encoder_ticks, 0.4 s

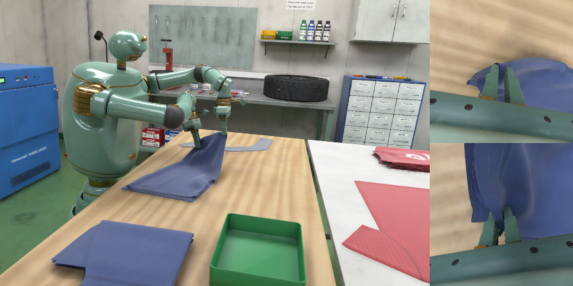R joints 94 -7 -88 95 112 -135 149, 448 79 84, 35 -15 -92, -5 -99 15, 11. L joints 119 19 -103 85 132 -96 94, 566 65 160, 8 -3 -100, 2 -100 3, 11. Torso joints 231. Base. Camera 794 -1356 525, -18 94 -28, 98 20 5
3116,1973,1044,3132,3327,515,3747,11,3405,2262,875,3012,3549,954,3116,11,231,0,0,2048

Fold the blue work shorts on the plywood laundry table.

3145,2037,1071,3239,3319,533,3762,5,3433,2218,874,2970,3593,915,3131,6,232,0,0,2048
